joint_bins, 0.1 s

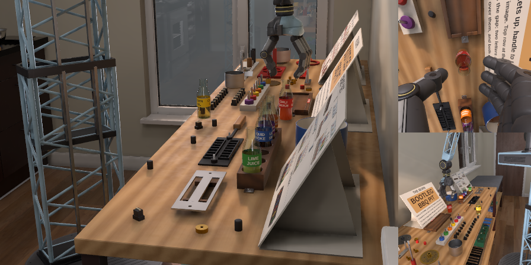R joints -56 58 -8 99 16 22 4, 499 523 169, 4 2 -100, 83 55 5, 63, tips 0 -44 176, 30 42 178, 0 42 178, -30 42 178. Torso joints 862. Base. Camera 1930 -724 546, -81 51 -30, 54 84 -3

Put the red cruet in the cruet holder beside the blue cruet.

128 128 128 128 128 128 128 106 128 128 128 128 128 128 128 128 128 128 128 128 128 128 128 128
